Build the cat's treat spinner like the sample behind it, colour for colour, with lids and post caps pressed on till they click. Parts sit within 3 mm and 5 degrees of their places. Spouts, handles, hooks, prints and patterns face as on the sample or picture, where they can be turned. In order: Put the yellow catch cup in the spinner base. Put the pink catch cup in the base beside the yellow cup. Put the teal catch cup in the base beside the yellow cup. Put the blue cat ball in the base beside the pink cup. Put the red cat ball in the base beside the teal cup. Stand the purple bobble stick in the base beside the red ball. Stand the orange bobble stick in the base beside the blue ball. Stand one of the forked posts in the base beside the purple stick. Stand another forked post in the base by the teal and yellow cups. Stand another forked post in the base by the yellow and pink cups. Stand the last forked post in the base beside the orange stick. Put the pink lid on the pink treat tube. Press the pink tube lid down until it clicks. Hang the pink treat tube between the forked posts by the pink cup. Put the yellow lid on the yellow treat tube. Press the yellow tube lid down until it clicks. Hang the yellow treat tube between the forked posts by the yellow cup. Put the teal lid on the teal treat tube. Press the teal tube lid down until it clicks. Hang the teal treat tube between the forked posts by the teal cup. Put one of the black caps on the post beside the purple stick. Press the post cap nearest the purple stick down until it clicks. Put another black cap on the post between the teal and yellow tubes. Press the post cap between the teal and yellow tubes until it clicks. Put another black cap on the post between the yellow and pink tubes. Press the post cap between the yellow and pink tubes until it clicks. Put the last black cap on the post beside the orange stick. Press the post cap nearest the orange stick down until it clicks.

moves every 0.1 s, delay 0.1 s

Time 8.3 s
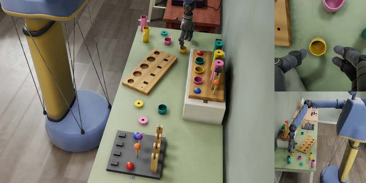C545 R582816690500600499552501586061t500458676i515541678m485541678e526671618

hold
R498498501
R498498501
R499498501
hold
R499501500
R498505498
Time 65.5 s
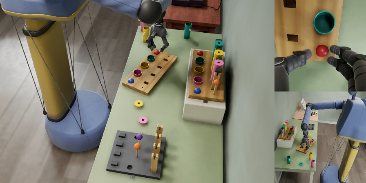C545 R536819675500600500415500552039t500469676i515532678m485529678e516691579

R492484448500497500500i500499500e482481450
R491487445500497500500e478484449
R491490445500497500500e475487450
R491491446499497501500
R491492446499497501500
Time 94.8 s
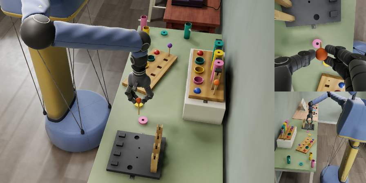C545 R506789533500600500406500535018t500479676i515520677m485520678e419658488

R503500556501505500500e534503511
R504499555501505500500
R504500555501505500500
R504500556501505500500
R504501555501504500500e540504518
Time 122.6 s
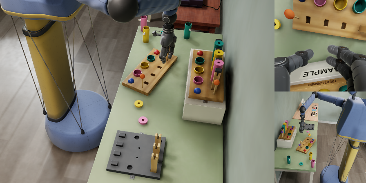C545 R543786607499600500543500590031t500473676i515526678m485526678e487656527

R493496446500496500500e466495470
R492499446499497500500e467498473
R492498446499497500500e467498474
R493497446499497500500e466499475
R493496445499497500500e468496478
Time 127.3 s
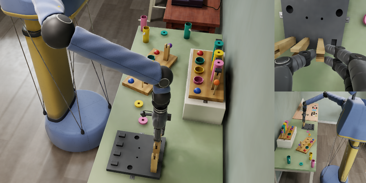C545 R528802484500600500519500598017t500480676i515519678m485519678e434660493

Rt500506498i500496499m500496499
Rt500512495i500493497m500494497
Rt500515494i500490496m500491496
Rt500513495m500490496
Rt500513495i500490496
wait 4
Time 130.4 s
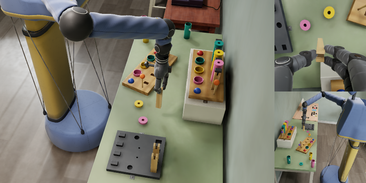C545 R533787554500600499534501594013t500482675i515518677m485518677e452656501

R502497557500504500500e532497518
R504495556500504500500e532499519
R503498557501504500500e531504520
R502497557501504500500e531505522
R502496556501504500500
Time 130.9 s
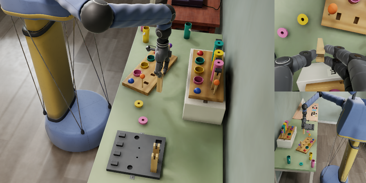C545 R535786580500600499540501591013t500482675i515518677m485518677e466655510

R502496557501503500500
R503496557500503500500e534504529
R503497557500504500500e534504531
R504497558500504500500e534504533
R503498557501504500500e532507535
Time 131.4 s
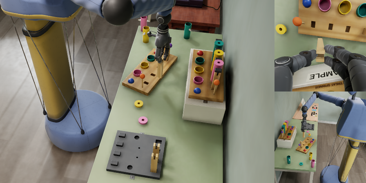C545 R537785610500600499547501588013t500482675i515518677m485518677e484657525

R503499556501504500500e531508537
R502502555501503500500e529511537
R502504549500502500500e526510534
R502507540500502500500
R501510527
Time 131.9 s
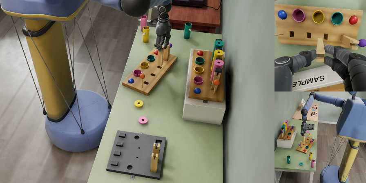C545 R539787638499600499552501586013t500482675i515518677m485518677e503661547

R500509515
R499506505
R499501502
hold
hold
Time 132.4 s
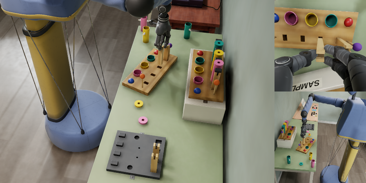C545 R539790642499600500552501585013t500482675i515518677m485518677e504664550

hold
hold
R500500501
hold
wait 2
R499504501
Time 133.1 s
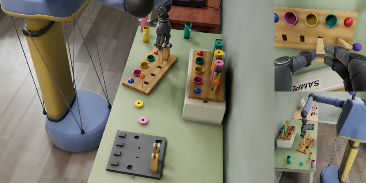C545 R539790642499600500552500585013t500482675i515518677m485518677e505664550

R499509502
R498513502
R499513502
R499511501
R499507502t500512496m500489496
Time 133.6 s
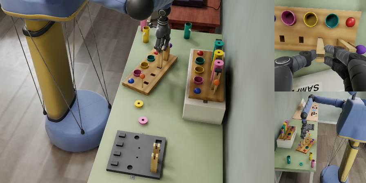C545 R539796642499600500552501585013t500482675i515518677m485518677e505668550

R499506502
R499506502
hold
hold
hold
R499501500t500506498i500495499m500495499e500498500
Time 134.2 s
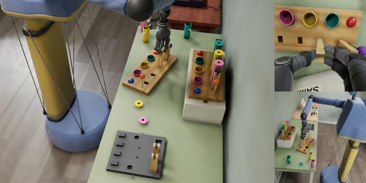C545 R539798642500600500552500585013t500482676i515517677m485517677e505670551

R499499500t500501500i500500501m500499500e500497500
R499499501t500499500i500502500m500501500
R499498501t500497500i500503500m500503500
R499495501
R498490500
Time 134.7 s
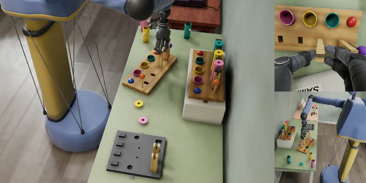C545 R539798642500600500552500585018t500479676i515520678m485520677e505669551

R498484500t500498500i500501500
R498480500i500501500m500501500
R498482501
R499488501t500499500i500501500m500501500
R499494501t500499500i500501500m500501500
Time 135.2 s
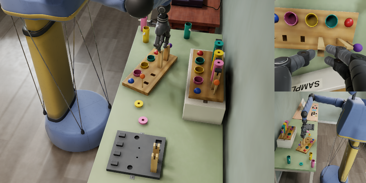C545 R539790642500600500552500585021t500477676i515521678m485521678e504665549

Ri500501500
Rt500499500m500501500
Ri500501500
Rt500503500i500496500m500497500
Rt500504500m500496500
hold
Rt500504500i500496500m500496500
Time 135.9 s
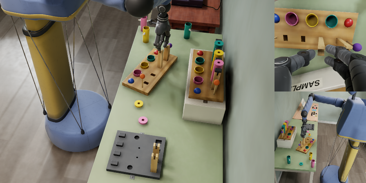C545 R539790642500600500552500585018t500479676i515519678m485520678e504664549

Rt500504500i500496500m500496500
Ri500496500m500496500
Rt500504500i500496500m500496500
Rt500504500i500496500m500496500
Ri500496500m500496500
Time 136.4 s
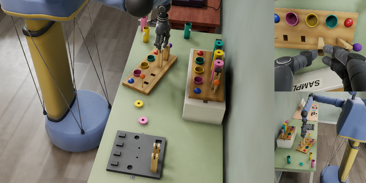C545 R539790642500600500552500585009t500484676i515515678m485515678e504664549

Rt500504500i500495500m500496500
Rt500504500i500495500m500496500
Ri500495500m500496500
Rt500504500m500496500
R499503501t500503499i500498499m500498499
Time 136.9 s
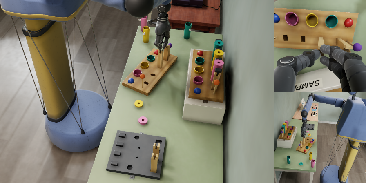C545 R539790642500600500552500585000t500489676i515508678m485509678e504664549

R499507500t500508497i500494498m500494498
R500509500t500512495i500490496m500491496
R500510501t500512494i500490495m500490496
R499511502t500506497i500495498m500495498
R499514501t500510495i500493497m500493497
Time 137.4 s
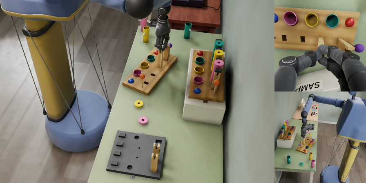C545 R539792642499600500552500585000t500493675i515504676m485505676e504666549

R499516501t500511495i500493498
R499518500m500494498e501509502
R498520500e501512503
R499518501e500512501
R498515500
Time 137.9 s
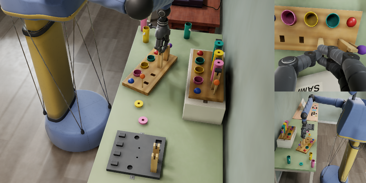C545 R539797642499600500552500585000t500492675i515502675m485503675e505668550

Rt500513494
hold
hold
R498507499t500511495i500498500m500498500
R498499498t500499498i500509502m500509502
R498487492500500500500t500486500i500518503m500519503
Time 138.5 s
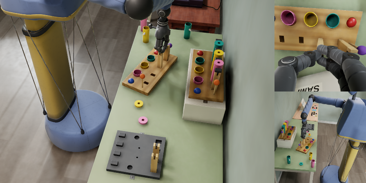C545 R539797642499600500552501585000t500492676i515502675m485502675e505668550

R497476483500499500500t500480502i500522503m500518503
R495474467500498500500i500518502m500517502e480480469
R494482453500497500500t500491501m500510501e472482461
R494489445500497500500
R496493443500497500500
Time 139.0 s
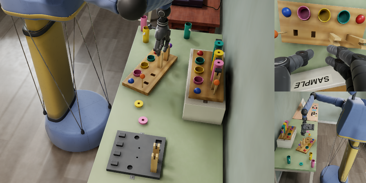C545 R537787622500600500549500587030t500473677i515525678m485525678e493660534

R496497443499497500500
R496498443499496500500e464495464
R495497445499496500500e465493468
R495497444500496500500e463495469
R495497444500497500500e463497471
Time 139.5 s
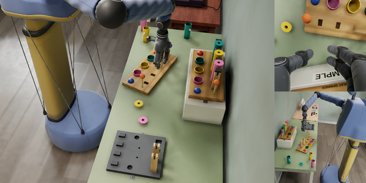C545 R535787595500600500543500590031t500473677i515526678m485526678e478657519

R495497443499497500500e463497472
R495497443499496500500e464498475
R496498444499496500500e465498477
R495498443499497500500e464498478
R496496444499497499500e466496481
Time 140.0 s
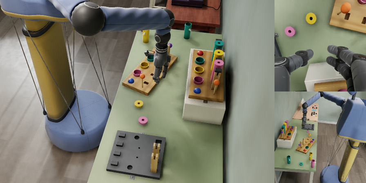C545 R532786565500600500537500593031t500473677i515526678m485526678e459655505

R495497444499496500500e470498484
R495497443499496500500e472499486
R496497443499497500500e471499486
R495498444500497500500e473501488
R495496444500496500500e476500490
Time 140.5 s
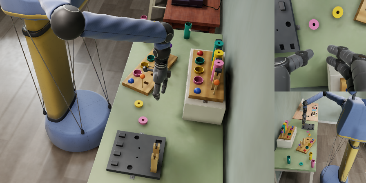C545 R530785532500600501531500595031t500473677i515526678m485526678e439654495

R495496444499496500500e480500492
R495497445499497499500e481500493
R496497444499497499500
R495497443499497500500
R495498444499496500500
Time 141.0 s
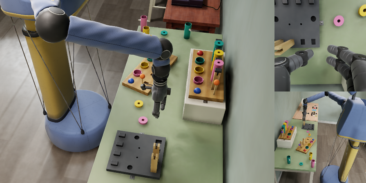C545 R528784505500600501525499597031t500473677i515526678m485526678e430653492

R495500444499496500500e495503498
R495501445499497500500e500500500
R496504451498498499500
R497507461498498499500
R497509474
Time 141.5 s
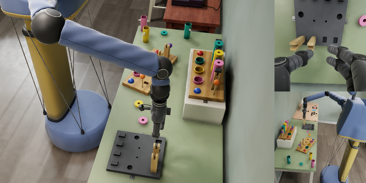C545 R525787475500600500519500598031t500472677i515526678m485526678e427654491

R499509487499500500500
R499506496
hold
hold
hold
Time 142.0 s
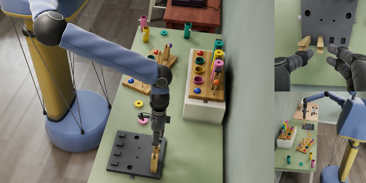C545 R525790471500600500519500598031t500472677i515526678m485526678e428656491

hold
hold
R500503501
R500508501
R499514501500499500500
R499518501
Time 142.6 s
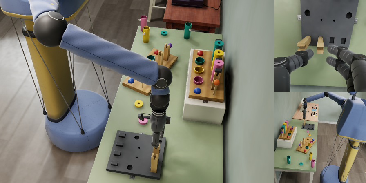C545 R525792471500600500519500598031t500472677i515526678m485526678e429657491

R499518501
R499515501
R499510501
R499507502
hold
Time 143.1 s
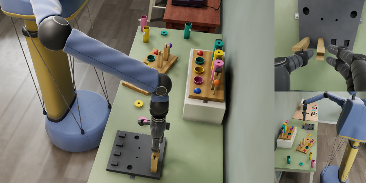C545 R525801471500600500518500598031t500472677i515526678m485526678e431661492

hold
hold
R499498501
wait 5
Rt500508500i500492500m500492500
Rt500502500i500499500m500499500
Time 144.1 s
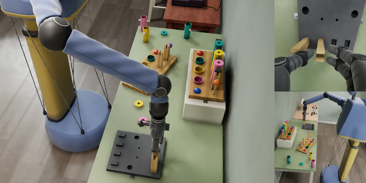C545 R525802471500600500518500598031t500473677i515526678m485526678e431662492

Rt500506498i500496499m500495499
R499498501t500505500i500495500m500495500
Rt500504500i500496500m500495500
Rt500503501i500497501
Rt500499500i500501500m500499500
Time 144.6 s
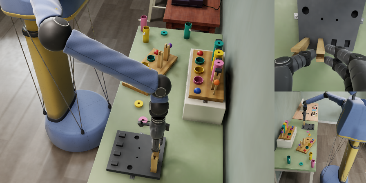C545 R525802471500600500518500598016t500480677i515519678m485519678e431662492

Rt500505498i500496499m500496499
Rt500511496i500492497m500492497
Rt500515494i500489496m500490496
Rt500513495m500490496
Rt500513495i500489496m500489496
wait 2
R499492501e505496501
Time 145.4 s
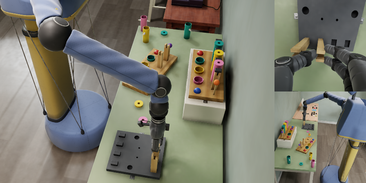C545 R525802471500600500518500598013t500482676i515518678m485517678e431662492

R499485501e503493501
R500478503
R498477508
R500477522
R499481537500502500500
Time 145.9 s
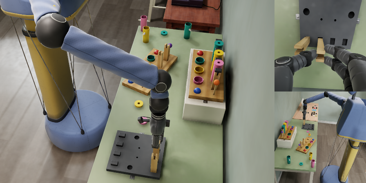C545 R525795472501600500518500598013t500482676i515518678m485517678e429658491

R500485551500503500500
R500489556500504501500e503497501
R500493559500504501500e509497503
R500495560501504501500e510499503
R500496559501504500500e510501503
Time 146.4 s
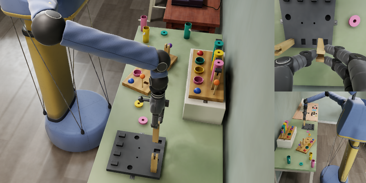C545 R525789496501600499523501597013t500482676i515518678m485517678e427655491

R500497560501504500500e513502504
R500496560501504500500e517502506
R500496560501504501500e518502506
R500496559501504501500e520503507
R500496559501504500500e524503510
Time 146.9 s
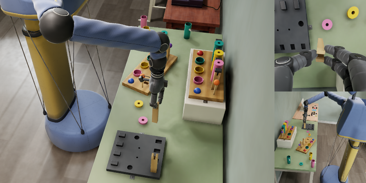C545 R526787526500600499531501595013t500482676i515518678m485517678e434654493

R500496559500504500500e526502511
R499497559501504500500e525503511
R500496559501504500500e529503514
R500496559501504500500e531503516
R500497559501504500500e531505517
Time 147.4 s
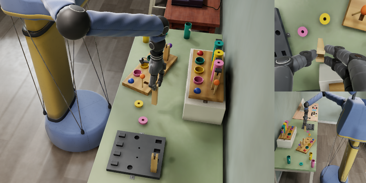C545 R527786559500600499538501592013t500482676i515518678m485517678e452655501

R500497559501504500500e533505520
R500496559500504500500e535504522
R500495560500504500500e536502523
R499497559501504500500e536503526
R499498559501504501500
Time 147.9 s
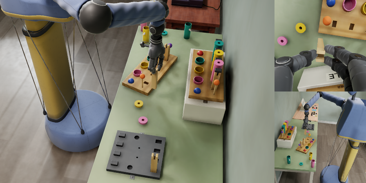C545 R527785587500600499544501590013t500482676i515518678m485517678e467656510

R499500559501504501500
R501500558500504500500
R500504552e532510530
R499507543501501500500e527510526
R499510528501501500500
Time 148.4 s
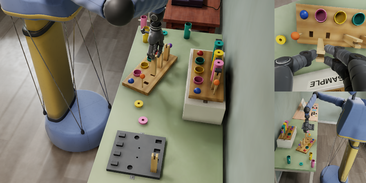C545 R528786618500600499550501586013t500482676i515518678m485517678e489660530

R500509516
R499506507
hold
hold
hold
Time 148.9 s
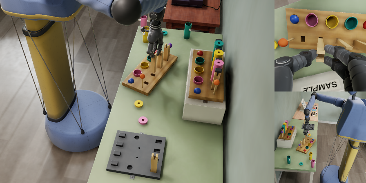C545 R528790624500600500551500586013t500482676i515518678m485517678e492662533

R500504501500499499500
R500509501501498499500
R499512500501498499500
R499510500
R499506501500499500500
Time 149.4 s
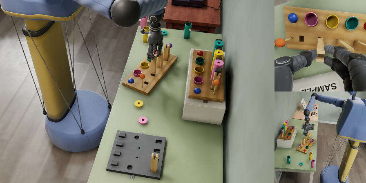C545 R528794623501600501549499587013t500482676i515518678m485517678e491666532

hold
hold
hold
R499501501
R500503501
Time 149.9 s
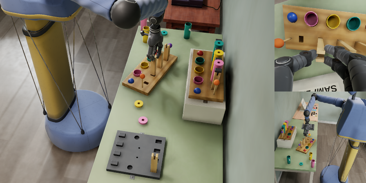C545 R528795624501600501548499587013t500482676i515518678m485517678e491666532

R500505501
R500505502
R499505502
R499505501
R499505500
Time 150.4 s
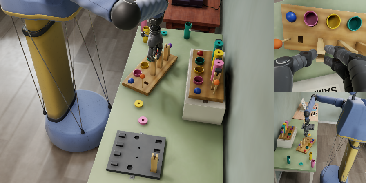C545 R528798624501600501548499588013t500482676i515518677m485517677e491668532

hold
hold
hold
R499501501t500506498i500495499m500495499
R499499501t500501500i500499500m500499500
R499499501t500499500i500501500m500501500e500498500
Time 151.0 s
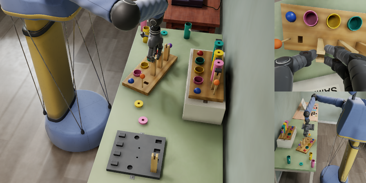C545 R528798624501600501548499588014t500482676i515518678m485518678e491668532

R499498501t500497500i500503500m500503500
R499495501
R498490500i500502500m500502500
R498484500499501500500t500498500m500502500
R498481500499503500500t500498500i500501500m500502500
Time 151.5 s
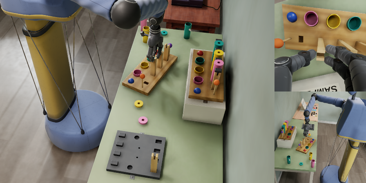C545 R528795623501600501549499587020t500479676i515522678m485521678e491665532

R499483500499503500500
R500487500t500498500i500501500
R500493501500501501500m500501500
hold
R499499501
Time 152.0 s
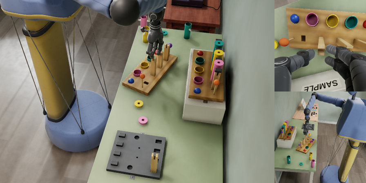C545 R528789623500600500552500586024t500476676i515522678m485523678e491662531

hold
Rt500503500i500497500m500497500
Rt500504500i500496500m500496500
Ri500496500m500496500
Rt500504500i500496500m500496500
Rt500504500i500496500m500496500
